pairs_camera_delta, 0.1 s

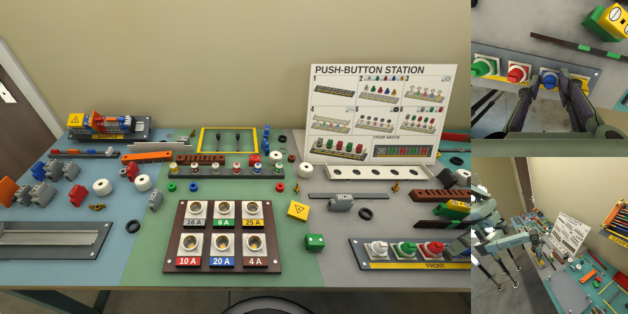R 485 188 440, -1 73 69, 98 -13 15, 34. Base. Camera 484, 0 -73 -69

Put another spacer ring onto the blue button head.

position x=+0 y=+0 z=+0 rotation rx=+0.0 ry=+0.1 rz=+0.0 grip=+11 | base forward=+0 left=+0 turn_left=+0.0
